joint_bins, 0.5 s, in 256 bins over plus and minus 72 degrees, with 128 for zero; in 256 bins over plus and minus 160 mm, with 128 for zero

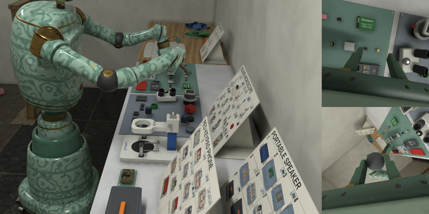R joints 77 27 -59 72 134 -59 72, 639 -17 280, 20 93 -31, -45 -19 -87, 41. L joints 58 36 -38 92 84 -115 65, 607 269 139, 34 -4 -94, -9 -100 1, 57. Torso joints 285. Base. Camera 568 -1636 826, -1 90 -44, 100 2 3

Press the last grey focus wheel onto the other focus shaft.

128 128 127 129 127 129 129 72 128 129 128 128 128 129 127 133 128 146 36 101
